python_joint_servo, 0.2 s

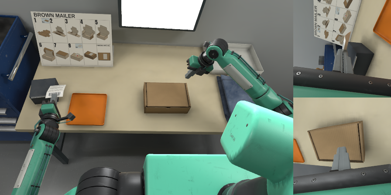R joints 58 26 -53 93 68 -92 53, 642 -82 1001, 9 32 -94, 2 -95 -32, 0. L joints -27 44 16 112 -3 -18 -39, 534 546 942, 97 15 -20, -20 -2 -98, 0. Torso joints 702. Base. Camera 36 192 1733, 54 -8 -84, -2 -100 8
right.servo_j([1.018, 0.459, -0.924, 1.615, 1.185, -1.608, 0.922])
right.gripper.move(0.000)
left.servo_j([-0.468, 0.773, 0.273, 1.963, -0.057, -0.310, -0.689])
left.gripper.move(0.000)
torso.move(0.702)
base.move(0.000, 0.000, 0.000)

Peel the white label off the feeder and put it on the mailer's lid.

right.servo_j([1.017, 0.459, -0.925, 1.614, 1.184, -1.606, 0.921])
right.gripper.move(0.001)
left.servo_j([-0.430, 0.709, 0.218, 2.056, -0.079, -0.406, -0.744])
